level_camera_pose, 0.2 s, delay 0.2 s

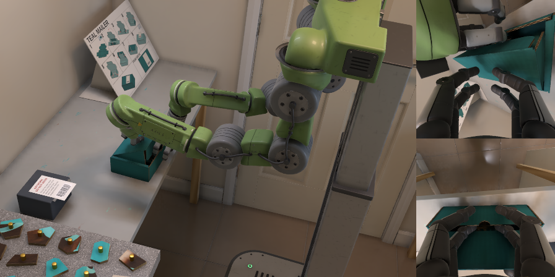R -69 1074 1330, -25 97 8, -31 0 -95, 35, tips 19 -26 146, 18 26 146, -18 25 147, -18 -26 147. L -145 997 1330, 12 74 66, -57 60 -56, 22, tips 18 19 147, 18 -19 147, -18 -19 146, -18 19 146. Base. Camera 1135, 5 61 79, 100 -7 0
R483769583475597508469500405035t500500500i500500500m500500500r500500500 L464749583512574566443560444022t500500500i500500500m500500500r500500500 B500500500

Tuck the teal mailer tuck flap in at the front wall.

R483766582466593511469500405036m500502500r500499500 L466753582513574566443560444023t500501500
